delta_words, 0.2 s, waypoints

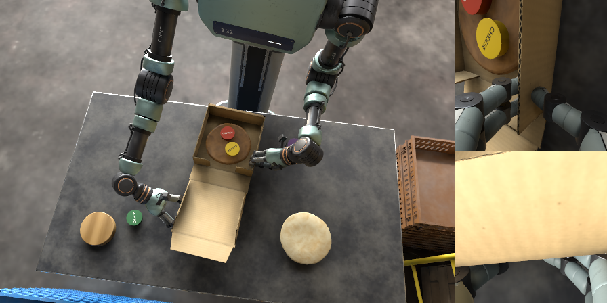R -106 1142 224, 78 54 -33, -23 -24 -94, 21, tips 0 -20 146, 12 18 147, -12 18 147. L 135 1116 410, -57 81 14, 79 58 -19, 0, tips 0 9 145, 12 -9 147, -12 -9 146. Base. Camera 1172, 3 93 38, 100 -3 0

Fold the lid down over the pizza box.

R right 0 tipaway 0 close 1t500500500i500500499m500500500 L right 0 tipaway 0 open 5t500503500i500497500m500497500 B500500500
